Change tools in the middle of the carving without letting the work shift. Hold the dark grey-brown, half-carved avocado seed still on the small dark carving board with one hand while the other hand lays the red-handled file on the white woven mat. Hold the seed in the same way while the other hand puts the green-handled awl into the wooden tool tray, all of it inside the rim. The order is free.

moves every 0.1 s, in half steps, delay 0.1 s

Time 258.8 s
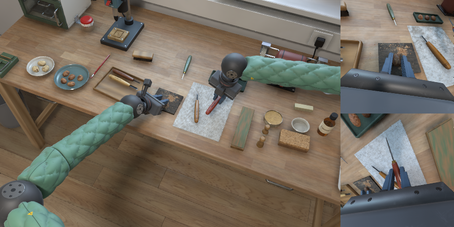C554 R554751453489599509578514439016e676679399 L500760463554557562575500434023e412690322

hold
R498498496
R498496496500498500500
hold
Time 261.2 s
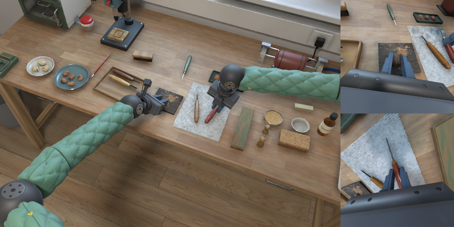C554 R553763452489599509579514440016e675684399 L500760463554557562575500434023e412690322

hold
hold
hold
hold
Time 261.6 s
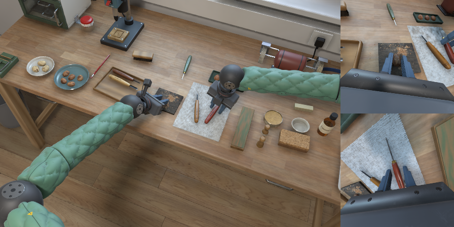C554 R553763452489599509579514440031e674684399 L500760463554557562575500434023e412690322

R501480496
R500462497
R486444512500496500500
R467440532500492500503e452482521
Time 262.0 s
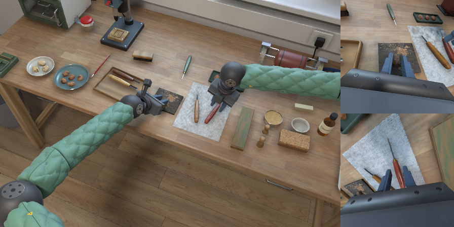C554 R553758452489599509579514440031e675683399 L500760463554557562575500434023e412690322

R448446555500488500500e429482529
R439462569500486500504
R438476579500486500500
R444482585501486499500
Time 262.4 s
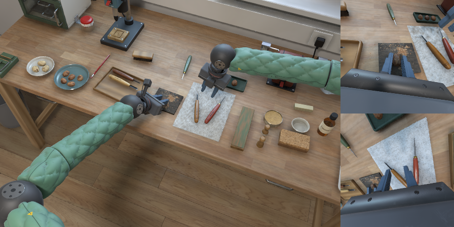C554 R543749465488599507584514447035e664679404 L500760463554557562575500434023e412690322

R450488590501484499500
R454490594503484500500
R461496596501484501500
R468500597501484501500
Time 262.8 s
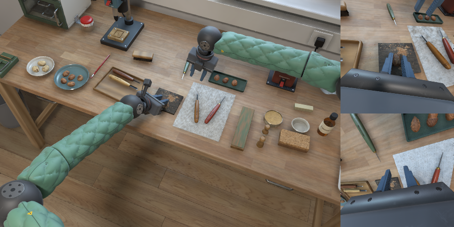C554 R533747484487599506589514457035e646679408 L500760463554557562575500434023e412690323

R477504597503486500500
R482508597503486500500
R489510584501488499500
R495514569501490499500
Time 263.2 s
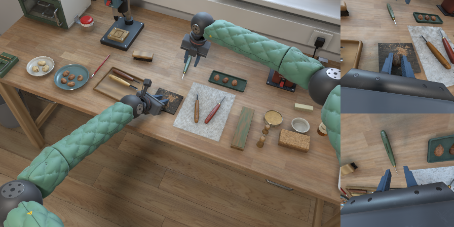C554 R528750507487599504594514468035e621681411 L500760463554557562575500434023e412690322

R497516547503494500500
R502516524503496500500
R503508508
hold
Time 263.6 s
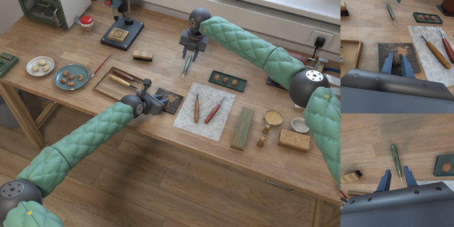C554 R527753514487599504595514471035e611683410 L500760463554557562575500434023e412690322

hold
hold
R500506497
R500518497
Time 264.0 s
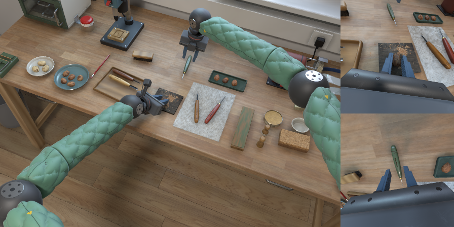C554 R527753514487599504595514471035e611683410 L500760463554557562575500434023e412690322

R498524496
R498522496
R497520497
R497520497
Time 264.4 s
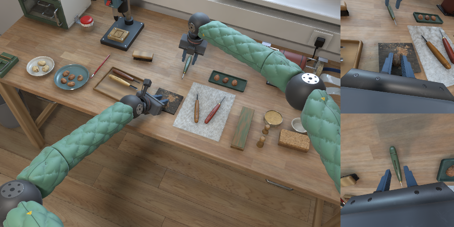C554 R527759515487599504595514471035e609686410 L500760463554557562575500434023e412690322

R497518497
R500514497
R500508497
R500506494
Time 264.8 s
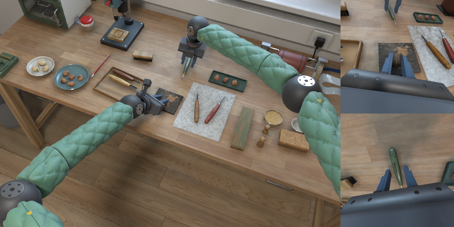C554 R526763515487599504595514471035e607688409 L500760463554557562575500434023e412689322

hold
hold
hold
R500496497500500500465
hold
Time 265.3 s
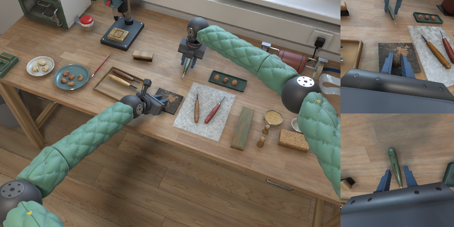C554 R526764515487599504595514471035e607689409 L500760463554557562575500434023e412690322

hold
hold
hold
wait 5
R504494496
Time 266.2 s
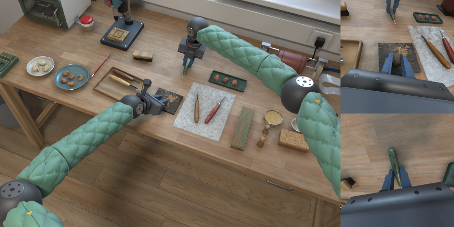C554 R526764515487599504595514471018e606689409 L500760463554557562575500434023e412690322

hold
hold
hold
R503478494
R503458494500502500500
